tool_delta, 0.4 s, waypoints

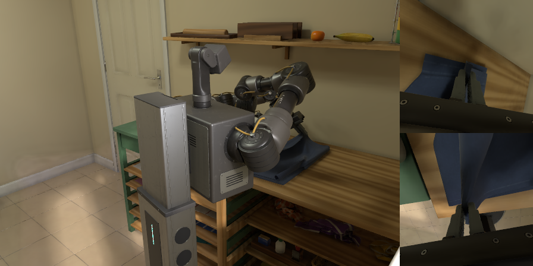R 178 591 1437, -3 100 7, 76 7 -64, 10. L 519 631 1700, 66 75 -1, 64 -56 -53, 7. Base. Camera 704, -1 34 94, 100 4 0

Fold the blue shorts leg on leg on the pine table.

R498491534498499500496 L496487508501498501501 B500500500
